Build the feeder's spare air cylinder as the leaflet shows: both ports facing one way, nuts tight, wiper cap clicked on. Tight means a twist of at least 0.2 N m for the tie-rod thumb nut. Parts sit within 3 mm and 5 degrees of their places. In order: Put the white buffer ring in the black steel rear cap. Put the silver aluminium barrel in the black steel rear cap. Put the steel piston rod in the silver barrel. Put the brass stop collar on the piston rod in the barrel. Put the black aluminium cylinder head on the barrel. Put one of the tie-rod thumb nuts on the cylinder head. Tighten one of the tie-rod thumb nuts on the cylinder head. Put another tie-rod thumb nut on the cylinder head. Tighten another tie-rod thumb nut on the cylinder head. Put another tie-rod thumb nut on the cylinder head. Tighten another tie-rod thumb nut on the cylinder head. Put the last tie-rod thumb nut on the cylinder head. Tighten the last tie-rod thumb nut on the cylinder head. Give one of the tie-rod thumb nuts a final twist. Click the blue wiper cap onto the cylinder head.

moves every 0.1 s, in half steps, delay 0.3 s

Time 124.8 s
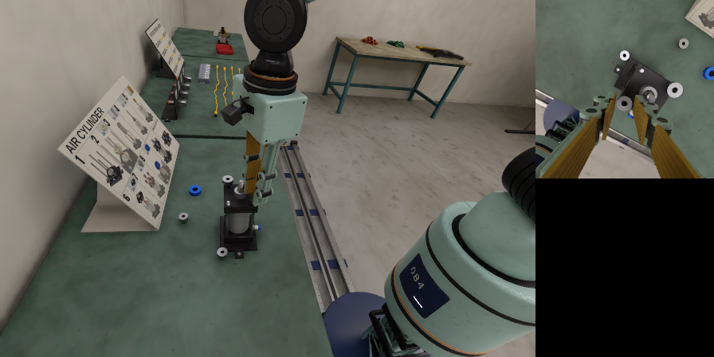C540 R506599356500600500436500577032e574418347

R500500500500420500500
R500500500500420500500
R500500500500420500500
R500500500500420500500
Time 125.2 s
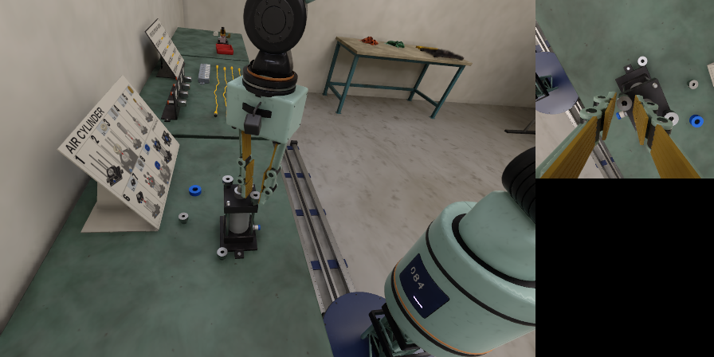C540 R506599356500600500404500527032e574418347

R500500500500420500500
R500500500500420500500
R500500500500420500500
R500500500500420500500
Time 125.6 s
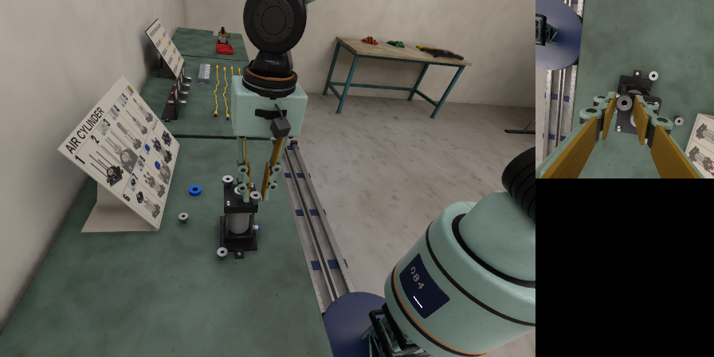C540 R506599356500600500406501467032e574418347

R500500500500420500500
R500500500500422500484
R500500500500446500500
hold
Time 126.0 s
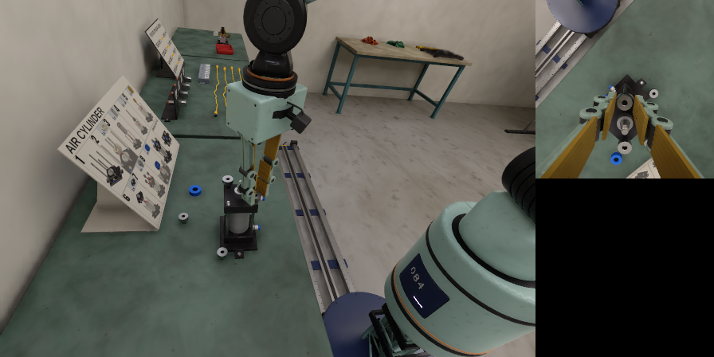C540 R506599356500600500442501419032e574418347

hold
R500500500500500500500
hold
hold
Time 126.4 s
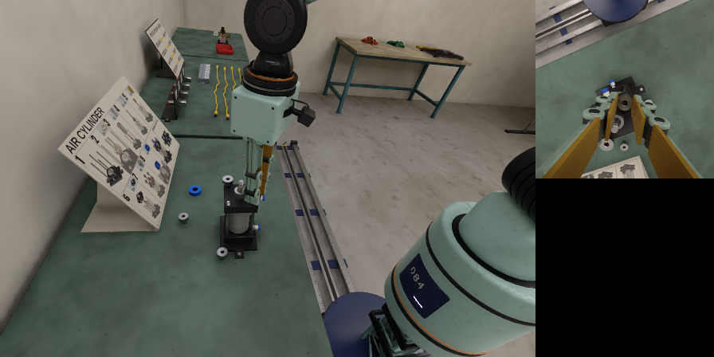C540 R506599356500600500463501407025e574418347

hold
R500500500500534500500
R500500500500568500500
R500500500500582500500
R500500500501580502500
